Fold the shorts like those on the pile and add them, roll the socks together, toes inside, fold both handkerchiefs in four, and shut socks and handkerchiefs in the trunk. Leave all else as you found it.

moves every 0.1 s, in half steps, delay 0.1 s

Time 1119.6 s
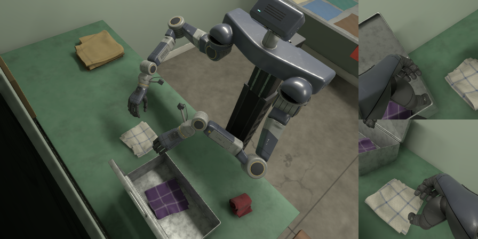C553 R473770459515595474441487420040t515519624i521574626m504574625r487575622l472577610e516706561 L502755404479596518586510549043t515482625i521424625m504424626r488424622l473422609e600737372

hold
hold
hold
hold
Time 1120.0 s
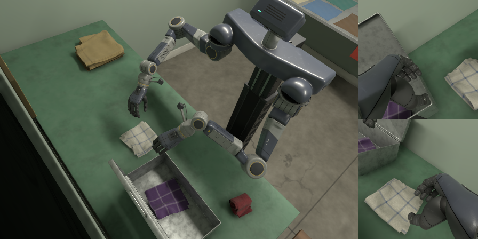C553 R473770460515595474441487420040t515519624i521574626m504574625r487575622l472577610e516706561 L501755405479596517586510549043t515482625i521424625m504424626r488424622l473422609e599737372

R507502501 L504504524500502500500
R512506505 L503510549499504502500
R512510507 L503516559499504502500
R511510506 L503518557499504502500
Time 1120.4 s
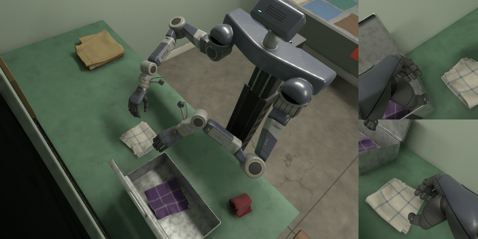C553 R474771460515595474441487420040t515519624i521574626m504574625r487575622l472577610e517707561 L501756410479596517587510548043t515482625i521424625m504424626r488424622l473422609e598738374

R512512505 L504520552499504502500
R512512502 L503522547499504502500
R512512502 L501524543500506500500e486502514
R510514503 L498526540498506499500
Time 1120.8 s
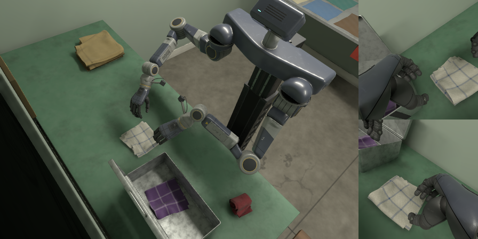C553 R475774461515595474441487420040t515519624i521574626m504574625r487575622l472577610e518708562 L501761422479596517588511545043t515482625i521424625m504424626r488424622l473422609e595741379

R509516502502498501500 L495528535
R509516502 L495530532499504502500
R509516502 L493532528
R507518501 L492534525
